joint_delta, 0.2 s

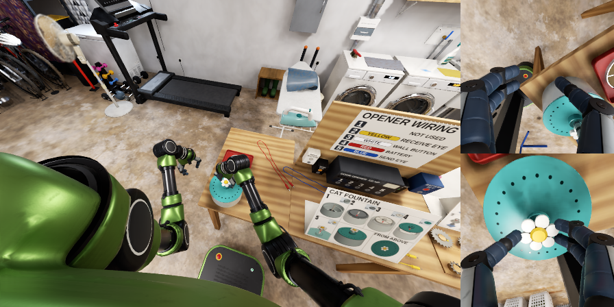R joints -42 17 91 24 -77 142, 456 166 138, 0 -2 -100, -17 -99 2, 44, tips 0 -30 144, 12 31 146, -12 32 146. L joints 31 2 114 38 -98 121, 459 368 164, 0 0 -100, 77 -64 0, 49, tips 0 34 145, 12 -32 146, -12 -32 147. Torso joints 719. Base. Camera 102 24 897, 57 19 -80, 31 -95 0

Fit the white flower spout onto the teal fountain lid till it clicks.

R501500505500494502485t500521494i500481495m500480495 L500501501500499501501t500501500i500499500m500500500 B500500500
